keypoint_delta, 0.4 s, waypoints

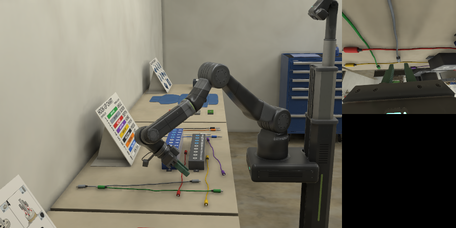R 45 636 1524, 71 71 4, -6 0 100, 28. Base. Camera 1487, -1 25 97, 100 2 0

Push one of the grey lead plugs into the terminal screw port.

R534534498500502507496501506 B500500500
